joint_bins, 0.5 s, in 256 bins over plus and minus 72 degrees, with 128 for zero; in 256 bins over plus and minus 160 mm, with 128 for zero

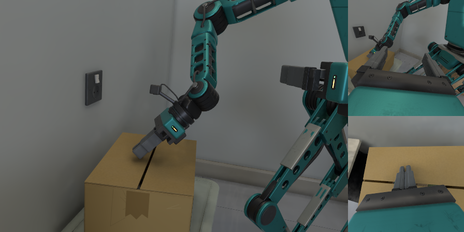R joints 56 39 -105 83 9 -59 -67, 525 -279 509, 63 -29 -72, -42 -91 0, 5. L joints 29 29 -32 83 124 -90 97, 391 65 756, -39 -92 -7, -92 39 2, 94. Torso joints 19. Camera 857 366 811, -53 -80 -27, -85 53 9

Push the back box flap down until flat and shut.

136 148 130 173 130 103 125 182 128 128 128 128 128 128 128 255 128
